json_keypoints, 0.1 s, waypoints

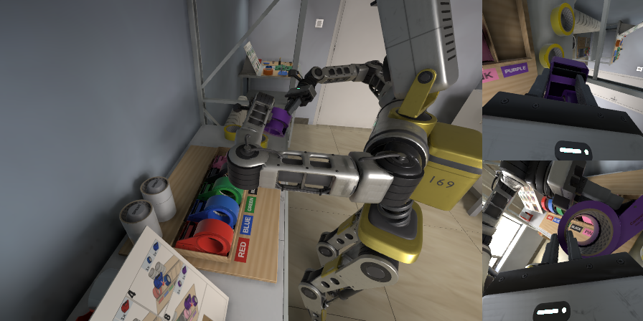R 407 -73 261, 10 88 -46, 88 -29 -38, 17. L 517 -34 207, 43 -61 -66, 6 -71 70, 49. Base. Camera 115 680 605, 45 -67 -59, -83 -56 1
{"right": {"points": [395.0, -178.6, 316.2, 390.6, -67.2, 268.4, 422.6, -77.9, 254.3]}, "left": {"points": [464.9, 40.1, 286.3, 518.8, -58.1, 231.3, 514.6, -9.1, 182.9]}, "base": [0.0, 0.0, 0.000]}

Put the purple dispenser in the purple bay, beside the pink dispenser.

{"right": {"points": [391.8, -166.6, 305.8, 396.2, -58.1, 253.7, 413.7, -64.3, 246.2]}, "left": {"points": [464.6, 39.7, 286.3, 517.9, -52.0, 224.8, 514.8, -16.4, 189.5]}}
